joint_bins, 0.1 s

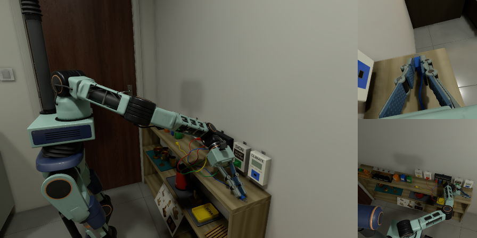R joints 55 101 68 68 36 -85 116, 588 -436 25, 5 -79 -61, -100 -6 1, 15. Torso joints 424. Base. Camera 113 -924 501, 39 88 -28, 91 -41 0

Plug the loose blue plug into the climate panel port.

129 128 128 129 128 128 128 0 128 128 128 128
